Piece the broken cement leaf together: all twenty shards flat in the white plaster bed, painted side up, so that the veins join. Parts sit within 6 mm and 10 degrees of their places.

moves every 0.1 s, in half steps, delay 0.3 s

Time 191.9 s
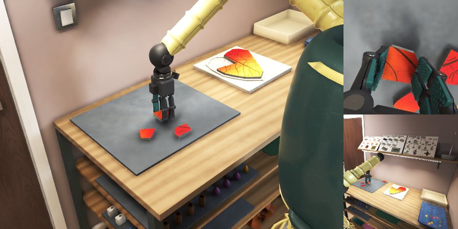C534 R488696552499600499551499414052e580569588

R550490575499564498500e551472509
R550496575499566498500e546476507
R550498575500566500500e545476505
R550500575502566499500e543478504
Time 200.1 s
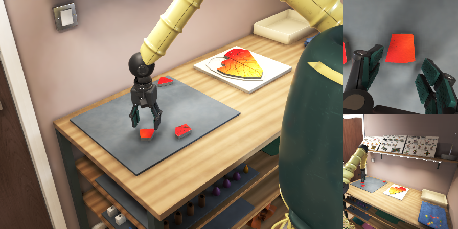C534 R471696532500600499403500525069e552550542

R500528500
R500522500
R500512500
hold
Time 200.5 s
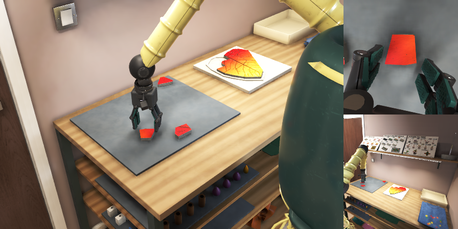C534 R472699532500600499403500525069e551552542

hold
R502500499500500500478
Re502502508
hold
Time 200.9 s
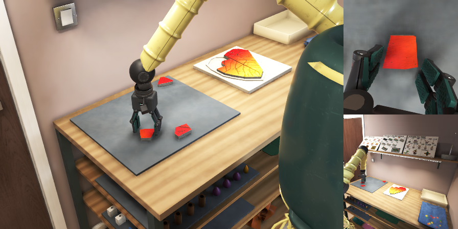C534 R471703532500600499403500525069e550554542

hold
hold
hold
R500482500
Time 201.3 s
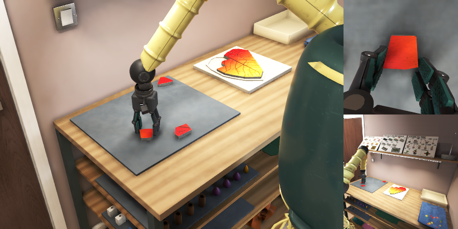C534 R472703532500600499403500525055e550554543

R501464504
R510448520500494500500
R525444540500486500500
R543456571500472500500e565478568
R556474594499460498500e574494592
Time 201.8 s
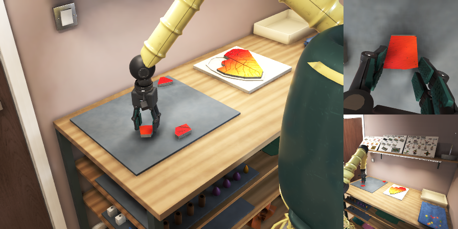C534 R472698533500600500403500525055e552552542

R562488606499452498500e579506601
R563494608500450500500e580512597
R565498608500448500500e583516594
R567500609500448500500e584522589
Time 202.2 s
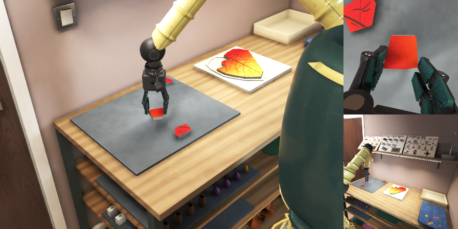C534 R480690546500600500400500506055e565547555

R567502609499448498500e587526584
R565500608502448499500e589530579
R563498608502448499500e591532572
R565498608502448499500e591534566
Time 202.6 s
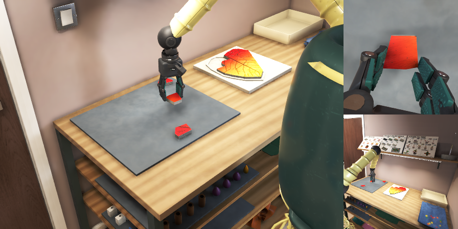C534 R496689574499600499407499463055e583550576

R565500608500448500500e590538560
R563500608500450500500e588540555
R563500608502450499500e586542549
R565500608502448499500e582542542
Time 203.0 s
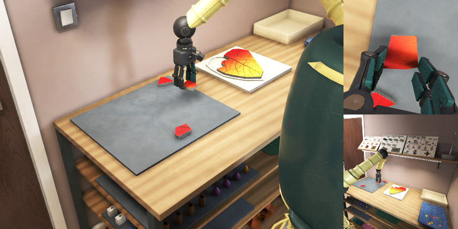C534 R508689595500600500426499433055e604558593

R563500608502448499500e578542537
R563500608502448499500e573544532
R562502606502448499500e567544527
R561504603499448498500e560544524
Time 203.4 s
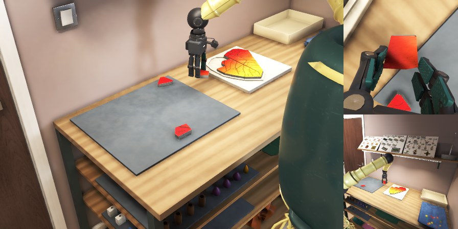C534 R524689622499600499461499408055e623567604

R552506589500454500500e546538519
R541512571502462499500e534534515
R527520546502476499500e516526510
R514520525502488499500e504516505
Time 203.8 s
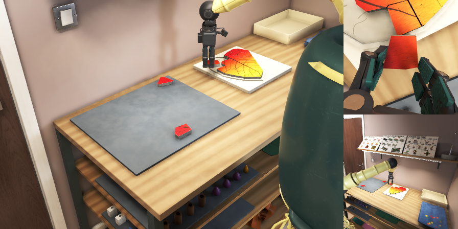C534 R536690642500600499495499400055e639577610

R504512507
hold
hold
hold
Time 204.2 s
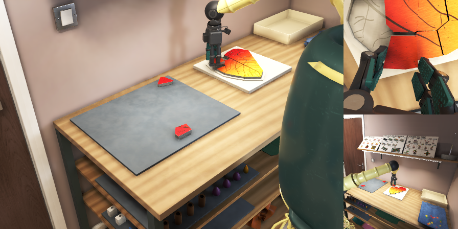C534 R543694654500600499515499401055e643583613

hold
hold
R497498499
hold
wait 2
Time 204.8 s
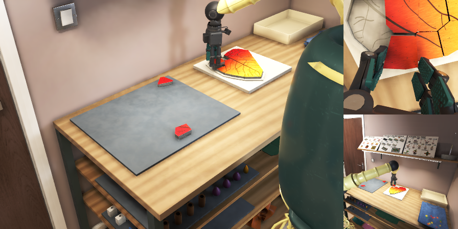C534 R543694654500600499515500401055e643583613

R501500497
R501502497498500501500
R500504500
R500506500
R499508498
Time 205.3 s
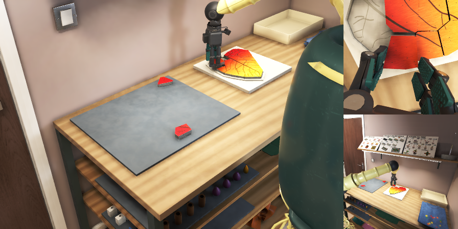C534 R543694653500600499515499401055e643583613

R499508498
R502508499498500501500
R504508499496500499500
R504510501491500499500
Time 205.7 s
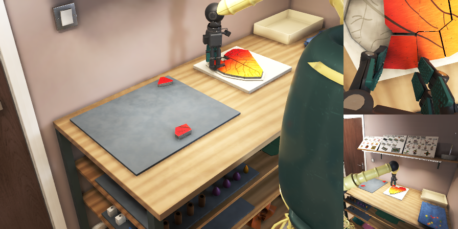C534 R543696653499600499515499401055e643584613

R501510502489500497500
R498506501491500499500
R498502501496500499510
R499502498500500500509
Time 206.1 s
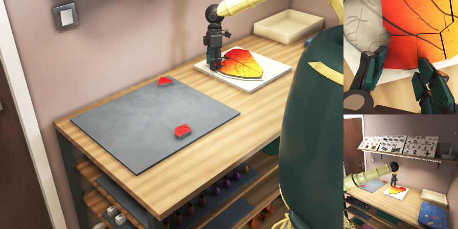C534 R544699654500600494515494401055e643586614

hold
hold
hold
hold
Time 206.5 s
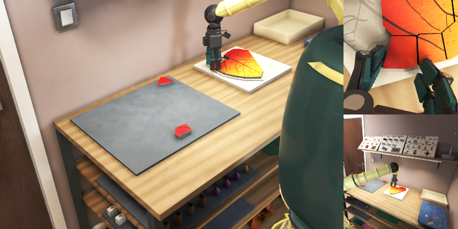C534 R544699654501600490515490402064e641588614

R499482498
R497464490
R489456464500496500500e510476493
R478460436500492500497e505470490
R468472409502490499500e495468489
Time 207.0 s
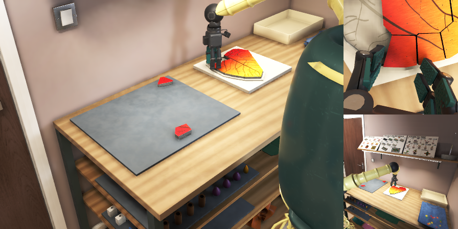C534 R544697654500600491515491402064e642587614

R462482390502488499500e486468488
R460490378502484499500e477472488
R458494377501484502500e469470487
R458496377501486502500e460470485
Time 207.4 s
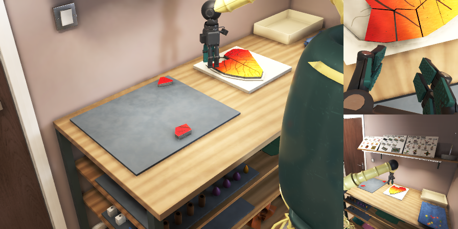C534 R538690638501600492521492402061e642581612

R459498379500486500500e455472484
R460498378500484500500e449474482
R460500378501484502500e444476480
R458500377501486502500e439476477
